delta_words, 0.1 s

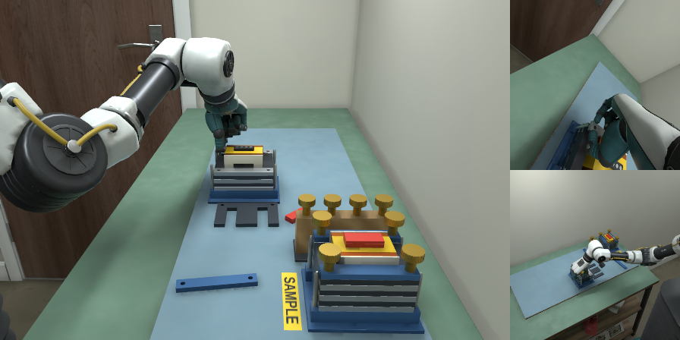R -69 315 792, 9 100 -4, 5 3 100, 6, tips 18 31 107, 18 60 108, 6 45 63, -10 43 56, -22 42 51. Base. Camera 398, -1 41 91, 100 1 0

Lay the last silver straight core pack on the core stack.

R down 1 cw 1 close 6t502521488i503481488m500500500r500500500l501500500 B500500500
